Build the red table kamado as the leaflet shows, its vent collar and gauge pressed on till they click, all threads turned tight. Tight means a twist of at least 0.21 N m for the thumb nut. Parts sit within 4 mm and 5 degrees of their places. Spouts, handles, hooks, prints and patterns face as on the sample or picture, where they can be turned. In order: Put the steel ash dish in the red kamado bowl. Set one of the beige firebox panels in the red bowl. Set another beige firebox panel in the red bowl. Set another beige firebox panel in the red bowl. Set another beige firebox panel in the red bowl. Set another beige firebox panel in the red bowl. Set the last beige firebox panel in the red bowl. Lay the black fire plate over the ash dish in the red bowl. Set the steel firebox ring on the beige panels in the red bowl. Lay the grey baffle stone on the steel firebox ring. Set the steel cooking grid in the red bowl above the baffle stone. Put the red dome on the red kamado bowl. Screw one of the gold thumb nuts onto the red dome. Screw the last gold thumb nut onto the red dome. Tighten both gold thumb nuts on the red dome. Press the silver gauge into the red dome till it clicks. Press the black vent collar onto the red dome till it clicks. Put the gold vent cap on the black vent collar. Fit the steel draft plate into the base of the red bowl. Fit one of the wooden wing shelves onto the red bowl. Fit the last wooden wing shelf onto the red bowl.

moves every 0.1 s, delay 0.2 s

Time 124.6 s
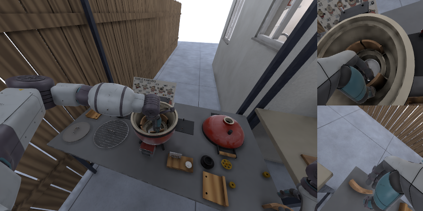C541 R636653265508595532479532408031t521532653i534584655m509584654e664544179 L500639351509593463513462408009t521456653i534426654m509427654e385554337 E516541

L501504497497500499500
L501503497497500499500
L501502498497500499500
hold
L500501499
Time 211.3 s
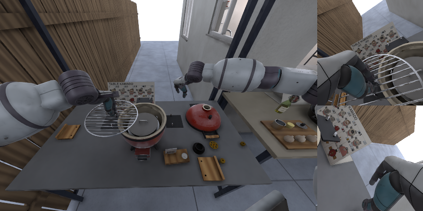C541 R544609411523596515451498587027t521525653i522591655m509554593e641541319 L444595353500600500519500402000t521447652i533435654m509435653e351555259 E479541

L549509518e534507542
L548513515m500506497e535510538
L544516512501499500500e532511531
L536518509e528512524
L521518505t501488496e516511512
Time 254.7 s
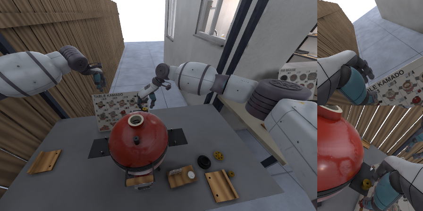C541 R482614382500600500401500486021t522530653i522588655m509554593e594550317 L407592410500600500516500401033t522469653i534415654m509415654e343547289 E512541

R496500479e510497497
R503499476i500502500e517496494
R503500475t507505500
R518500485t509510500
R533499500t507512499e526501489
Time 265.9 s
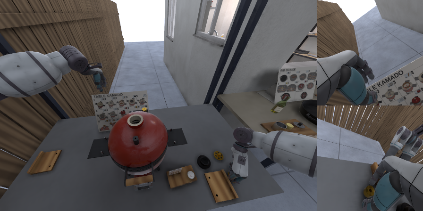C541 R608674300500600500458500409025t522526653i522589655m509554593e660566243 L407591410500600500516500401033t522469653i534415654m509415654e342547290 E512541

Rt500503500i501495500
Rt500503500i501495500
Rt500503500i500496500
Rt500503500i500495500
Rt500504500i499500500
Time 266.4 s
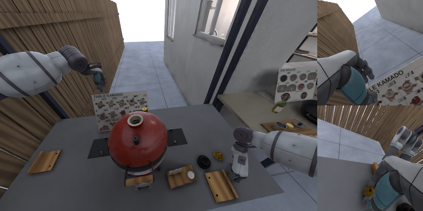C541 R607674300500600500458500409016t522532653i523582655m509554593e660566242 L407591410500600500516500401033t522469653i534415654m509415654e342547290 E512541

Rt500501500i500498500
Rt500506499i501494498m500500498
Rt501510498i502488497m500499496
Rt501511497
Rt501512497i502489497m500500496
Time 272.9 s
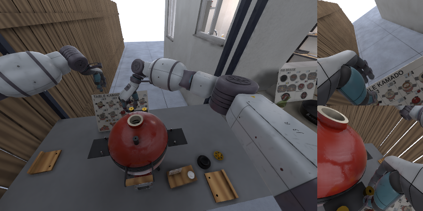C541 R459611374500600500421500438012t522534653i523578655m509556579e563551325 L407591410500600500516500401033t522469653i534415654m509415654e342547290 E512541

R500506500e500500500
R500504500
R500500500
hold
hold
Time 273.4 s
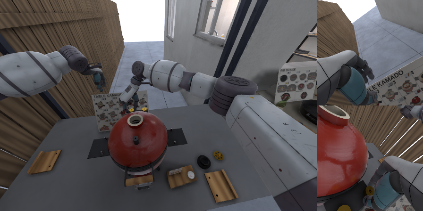C541 R459614374500600500421500438012t522534653i523578655m509556579e563551325 L407591410500600500516500401033t522469653i534415654m509415654e342547290 E512541

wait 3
R500501501t502510498i502490497
R502502500t501505499i501495499
R507502493t499500500i499500500
R513502488t500499500i499500500
R518501496t501499500i500501500
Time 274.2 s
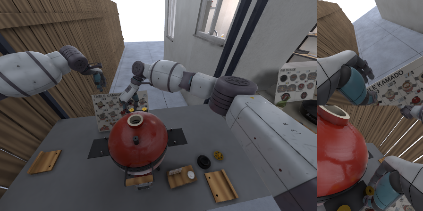C541 R459614374500600500421500438013t522534653i524579655m509556579e563551325 L407591410500600500516500401033t522469653i534415654m509415654e342547290 E512541

R518499508t501497500i500504500m500500502
R503500514t500495500i499507500m500499506
R487501515i499505499m500500507
R482501520t500499500m500500507
R484501524m500500507
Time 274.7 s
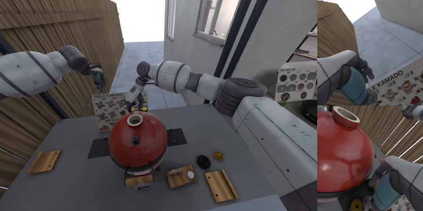C541 R465614374500600500422500438019t522531653i524586656m509555581e568553325 L406591410500600500516500401033t522469653i534415654m509415654e341547290 E512541

R478501505i499491498m500499506e480496502
R472500482i500492499m500500504e490496501
R486498475i500498500
R508498481m499500501
R515500481
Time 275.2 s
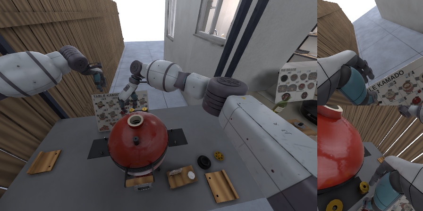C542 R454614375501600499422500438020t521530653i522586654m509554591e557552325 L407592409500600500516500401033t522469653i534415654m509415654e342547289 E512541

R514500480t508506500m500500501
R522500497t509511500e521499497
R528499517t506512499e514498498
R513499523t501504499e497499500
R492502517t499499500e480501503
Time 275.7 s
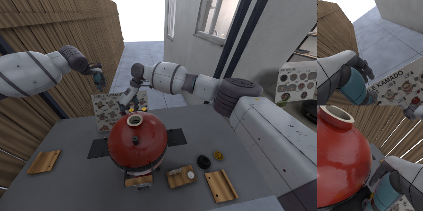C541 R460614369500600501422501438022t522528654i522586654m509554593e568552324 L407591410500600500516500401033t522469653i534415654m509415654e342547290 E512541

R485501520t498497500e473499503
R486502522i499493499e473499502
R479501504i500490499e480499501
R472501482t499500500i501492499e489500501
R486499476i500499500e506499500
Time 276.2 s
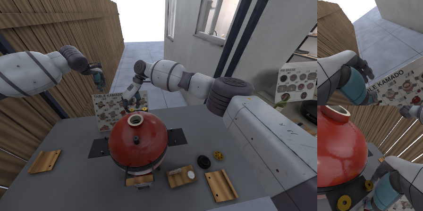C541 R460614379500600500422500438022t522530653i522591655m509554593e560552326 L407591410500600500516500401033t522469653i534415654m509415654e342547290 E512541

R508498481i500501500e522499498
R515499481i500502500e528500497
R514500480t508506500e526501497
R522500496t510511500e521502497
R528498517t507513499e514501497
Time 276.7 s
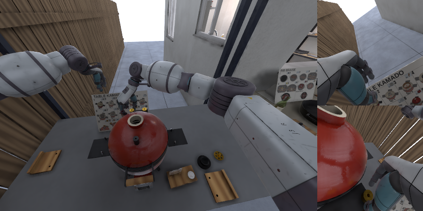C541 R457614370501600501421501438028t514521653i523585654m509555593e564552325 L407591410500600500516500401033t522469653i534415654m509415654e342547289 E512541

R514499523t501504500e497500500
R492502518t498499500e480501503
R485502520e473499504
R486502522t498498500i498493500e473498503
R479501505i499490500e480498501
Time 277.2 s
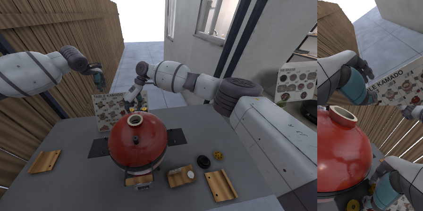C541 R463614375500600500422499438021t523532653i523592655m509555593e565552325 L406591410500600500516500401033t522469653i534415654m509415654e342547290 E512541

R471500483i500491500e487500500
R477499481i500499500e494500499
R491499491e499499500
Ri500502500
hold
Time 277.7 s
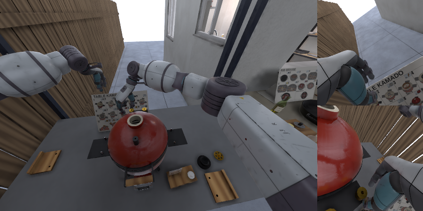C541 R452614374501600500421500438019t521529653i523584655m509555593e556552326 L407591410500600500516500401033t522469653i534415654m509415654e342547290 E512541

R502500500t502502500
R509500495t503502500
R516500489t503502500
R517500482
R515500479t510505500
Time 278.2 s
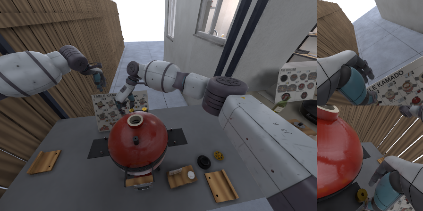C541 R453614373500600500422500438021t518529653i523586655m509555593e558552325 L407591409500600500516500401033t522469653i534415654m509415654e342547289 E512541

R522499495t511510499e522499497
R528499516t507512498e514498498
R513500523t500503500e497499500
R491502518t497499500e479500502
R484501521t496497501i499498499e472499503
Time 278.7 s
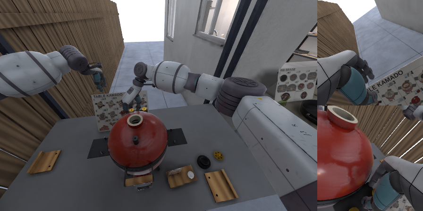C541 R464614372500600501421501438018t525532653i523586655m509555593e570552324 L406591410500600500516500401033t522469653i534415654m509415654e342547290 E512541

R486502522e473498502
R479502504i500490498e481499501
R472499482i500492499e490499500
R487499475i500499500e507500499
R508498481e522499498
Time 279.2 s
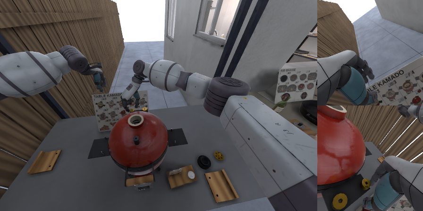C541 R458614379500600499421500438021t521529654i522587655m509555593e558552325 L407591409500600500516500401033t522469653i534415654m509415654e342547289 E512541

R515500482i500502500e528500497
R514500480t508506499
R522500496t509511499
R528499517t507512498
R514500523t501503499
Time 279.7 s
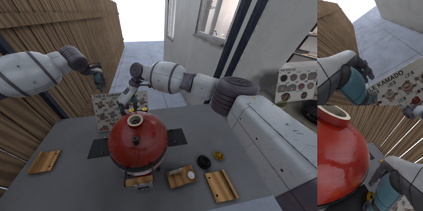C541 R458614368501600500422501438028t518522654i523586654m509555593e566552324 L407591409500600500516500401033t522469653i534415654m509415654e342547289 E512541

R492501518t498499500e480498503
R484501520e473496503
R486500522t498498501i498493500e473497503
R479501504i499490499e480499502
R472501483i500491499e489499500
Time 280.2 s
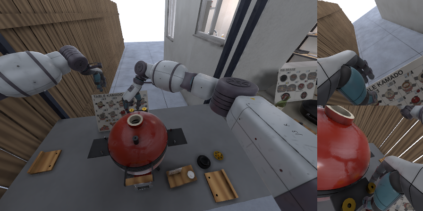C541 R461614377500600500422500438023t522531653i523594655m509555593e562552325 L407591410500600500516500401033t522469653i534415654m509415654e342547290 E512541

R486499476i500499500
R508498481
R516500481i500502500
R514500480t508506500
R522500497t510511499e521499497
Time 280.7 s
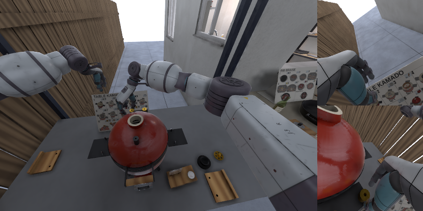C541 R455614372501600501422501438025t515525654i522585655m509555593e561552325 L407591410500600500516500401033t522469653i534415654m509415654e343547290 E512541

R528499517t507512498e514498498
R514499523t501504499e498499500
R492502517t498499500e480501503
R485502520e473499503
R486502522i499493499
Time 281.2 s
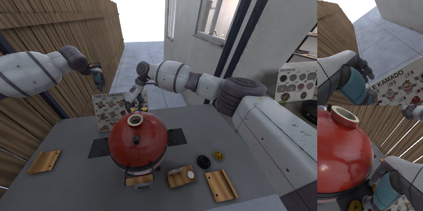C541 R465614374500600500422500438019t524532652i523589655m509555593e568552325 L406591410500600500516500401033t522469653i534415654m509415654e342547290 E512541

R479501505i499490499
R471501483i500491499
R477499481i500499500
Ri500502500
hold
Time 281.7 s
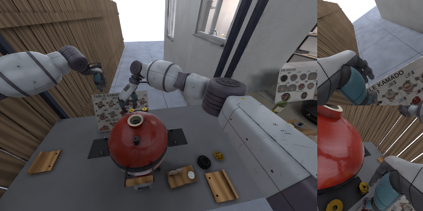C541 R454615376500600499422500438019t522530653i523584655m509555593e556553325 L407592409500600500516500401033t522469653i534415654m509415654e342547289 E512541

hold
R509500495t501502500e515497499
R517500488e526497499
R518500481t504502501e529499497
R515500479t509504501e526501496
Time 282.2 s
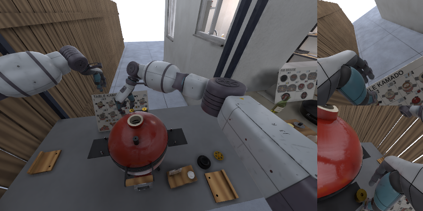C541 R453614373500600500422500438021t518529653i523586655m509555593e558552325 L407591409500600500516500401033t522469653i534415654m509415654e342547289 E512541

R522499496t512510500e521501497
R528501516t508512499e514502498
R513500523t501503499e497500500
R491501518t497499500e479500503
R484501520e472499503
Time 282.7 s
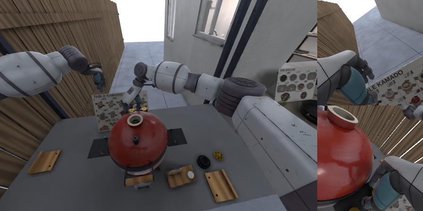C541 R464614372500600501421501438019t525531654i523586655m509555593e570552325 L407591410500600500516500401033t522469653i534415654m509415654e342547290 E512541

R486502522t498498500i499493499e473499502
R479501504i499490499e480499501
R472501482i500491499e489500501
R486499476i500499500e507499499
R508499481e522499498
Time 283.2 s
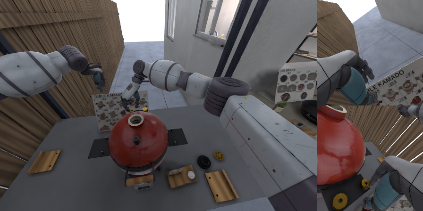C541 R458615379500600499421500438020t522530653i522587655m509555593e558552325 L407592410500600500516500401033t522469653i534415654m509415654e343547290 E512541

R515500481i500502500e528500497
R514500480t507506500
R522500496t509511499
R528499516t507512499
R514500523t501504499
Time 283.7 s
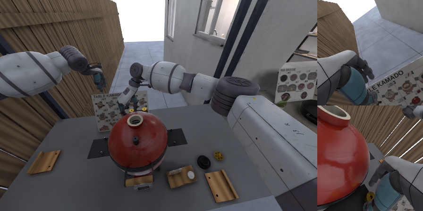C541 R458614368501600501422501438028t518522654i523586655m509555593e566552324 L407592409500600500516500401033t522469653i534415654m509415654e342547289 E512541

R492501518t498499500e480498503
R484501520e473496503
R483501524e472497503
R474503508t499499500i498491499e478498501
R470503485i499490499e489500500
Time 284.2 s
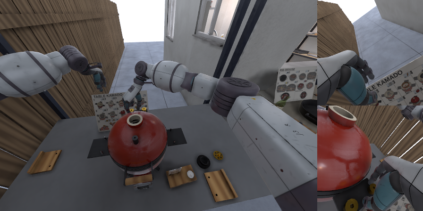C541 R462614377500600499422500437023t522531653i525594656m509555593e562552326 L406590410500600501516501401033t522469653i534415654m509415654e341547291 E512541

R487499477i499497500e506499499
R510497481i500501500e523499498
R516498481e529501497
R513501479t509503501e526502497
R514500489t513508501e520501497
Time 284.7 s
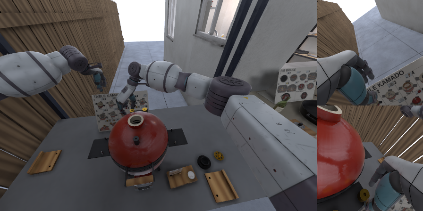C541 R455614373501600501422501438022t513527653i522585655m509555593e561552325 L407591410500600500516500401033t522469653i534415654m509415654e342547290 E512541

R514499504t511512500e510500498
R504499515t504506499e495500500
R493501517t499501499e483501502
R492502511t497499500e486501501
Rt497498500e495499500
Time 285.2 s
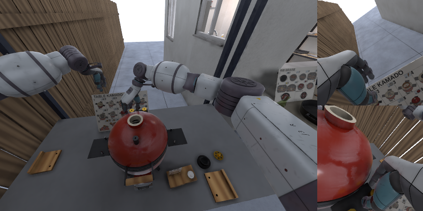C541 R461614371500600500421500438019t525531653i523586655m509555593e567552325 L406591410500600500516500401033t522469653i534415654m509415654e342547290 E512541

hold
Rt499499500
hold
hold
R499501501
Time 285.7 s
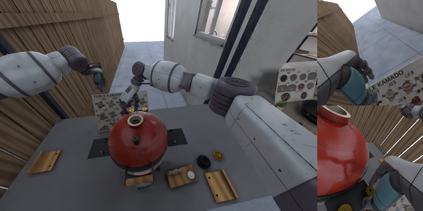C541 R459614374500600500421500438020t522530653i523586655m509555593e563552325 L407591410500600500516500401033t522469653i534415654m509415654e342547290 E512541

R499501501
hold
hold
Rt500502500i500499500
Rt499505500i500495500
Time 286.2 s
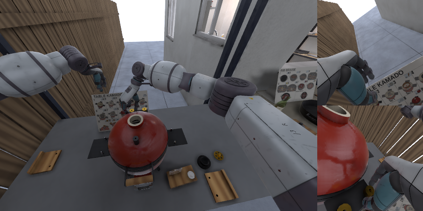C541 R459615374500600500421500438020t522530653i523586655m509555593e563552325 L407591410500600500516500401033t522469653i534415654m509415654e342547290 E512541

hold
R500499501t500504500i501495500
Rt500501500i500495500
Rt501506498i501493498
Rt502524493i504476492m500500497
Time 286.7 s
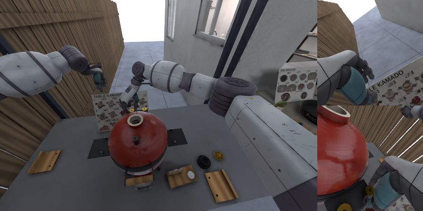C541 R459614374500600500421500438014t521534653i523582655m509555593e563552325 L407591410500600500516500401033t522469653i534415654m509415654e342547290 E512541

R500500500t504539484i507462483m500499496
Rt505544481i508458480m500499496
Ri508457479m500500496
Rt505543481m500500496
R500500499m500500496
Rm500500496
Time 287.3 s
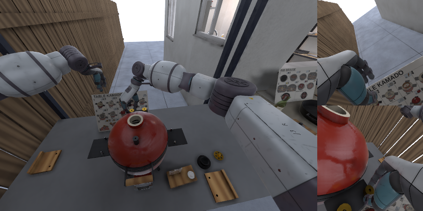C541 R459614374500600500421500438009t522537653i524579654m509554587e563552325 L407591410500600500516500401033t522469653i534415654m509415654e342547290 E512541

hold
R500500500500500500500m500500496
R500500500500503500500
R500500499500507500500
R500500499500508500500m500501498
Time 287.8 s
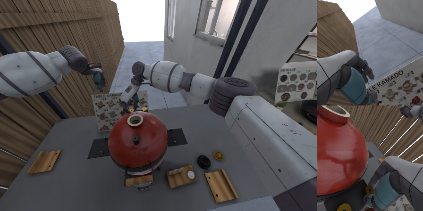C541 R459614374500600500421500439009t522537653i524579654m509554581e563552325 L407591410500600500516500401033t522469653i534415654m509415654e342547290 E512541

R500500500500508500500
R500500500500508500500
R500500500500508501500
R499500501500508501500e510496499
R499500501500508500500t510543480m500501500
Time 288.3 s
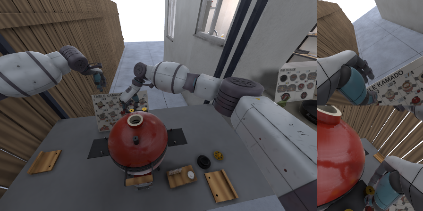C541 R459615374501600500412500452009t518537652i524579654m509555579e568552324 L407591410500600500516500401033t522469653i534415654m509415654e342547290 E512541

R499500501500508500500
R499500501500508500500t512544480
R499500501500509500500
R499499501500509500500t515544480
R499499502501509501500
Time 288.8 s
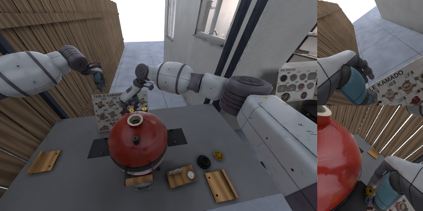C541 R459614374501600499406500465009t515537652i525578654m509556579e572550324 L407591410500600500516500401033t522469653i534415654m509415654e342547290 E512541

R499500502501508501500
R500499502500506500500t517544480i506460480
R499499502500505500500
R499500502500504500500
R500500502501503500500t518544480
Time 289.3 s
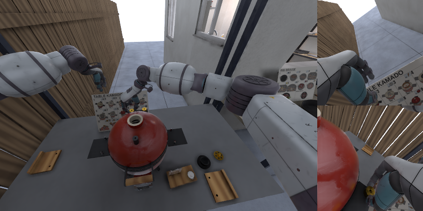C541 R459614374500600499403500477009t514537652i525577654m509556579e576549323 L406591410500600500516500401033t522469653i534415654m509415654e342547290 E512541

R499499502501504500500
R499499502500504500500t519544480e503494499
R500500502500504500500
hold
R500500501501503500500t519545479
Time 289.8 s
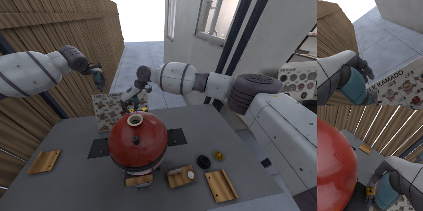C541 R459615374500600499402500483009t515537652i526578654m509556579e578548323 L407591410500600500516500401033t522469653i534415654m509415654e342547290 E512541

R500500501500504500500
R500500500500500500500
hold
Rt520545479i506460480
hold
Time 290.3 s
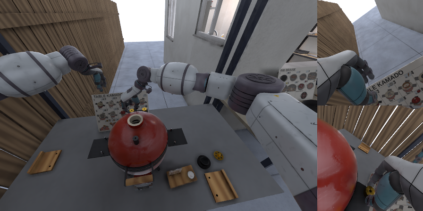C541 R459615374500600500401500484010t516537652i526578654m509556579e579548323 L407591410500600500516500401033t522469653i534415654m509415654e342547290 E512541

hold
Rt518539483i505465484
Rt508517495i501485495
Rt499500500i501500500
Rt500499500i501501500
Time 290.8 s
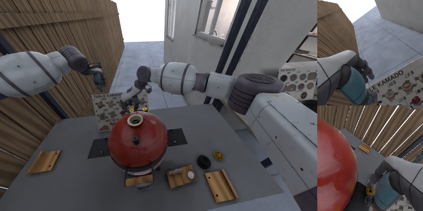C541 R459615374500600500401500483010t517536652i525578654m509556579e578548323 L407591410500600500516500401033t522469653i534415654m509415654e342547290 E512541

Ri500501500
Rt501500500
Rt501499500i499501500
Rt502494500i499506500m500499503
Rt504490500i497512500m500499507
Rt504492500i497511500m500500507
